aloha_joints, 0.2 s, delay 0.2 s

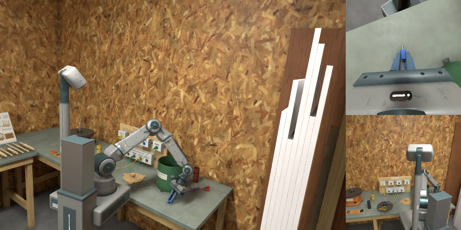R joints 26 56 -41 101 31 64 128, 290 -354 21, -30 33 -89, 51 85 14, 14. Torso joints 479. Base. Camera -1052 -821 892, 91 34 -22, 37 -93 8
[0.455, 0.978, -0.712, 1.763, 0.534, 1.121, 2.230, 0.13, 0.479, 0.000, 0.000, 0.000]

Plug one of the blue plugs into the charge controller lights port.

[0.485, 0.956, -0.740, 1.726, 0.500, 1.173, 2.213, 0.00, 0.480, 0.000, 0.000, 0.000]
